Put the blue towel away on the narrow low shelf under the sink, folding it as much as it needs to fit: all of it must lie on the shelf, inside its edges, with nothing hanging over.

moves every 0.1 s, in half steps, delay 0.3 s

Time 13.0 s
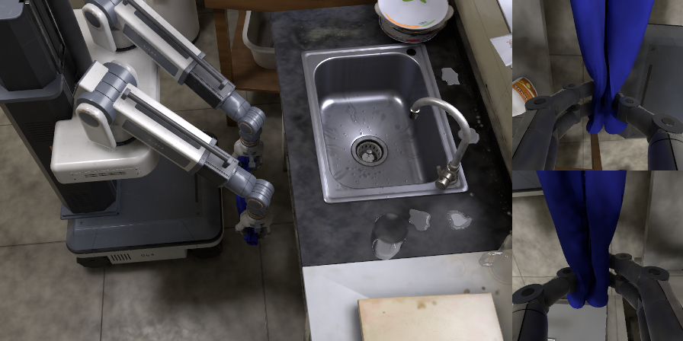C559 R481925450489599499599511506009t500482644i512507645m488508645e468851460 L477925511489599499401489494010t500519645i512492645m488493645e465851525

R500540500e500542500 L500540500e499544498
R500536500e500538500 L499536503e500540500
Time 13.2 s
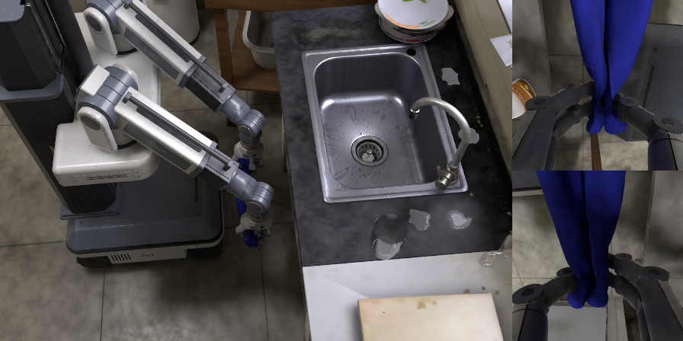C559 R481929450489599499599511506009t500482644i512507645m488508645e468855460 L477929511489599499401489494010t500519645i512492645m488493645e465855525

R498538501e498540501 L499538503e500542500
R499542503e498544501 L500542500e499546498
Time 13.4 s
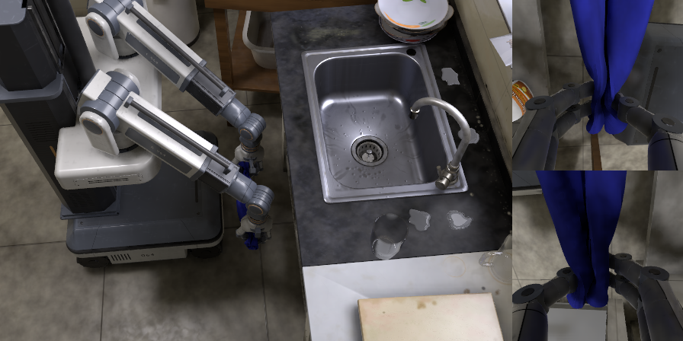C559 R481934450489599499599511506009t500482644i512507645m488508645e468859460 L477933511489599499401489494010t500519645i512492645m488493645e465859525

R501542502e500544500 L500542500e501544497
R500538500e499540498 L500538500e499542498
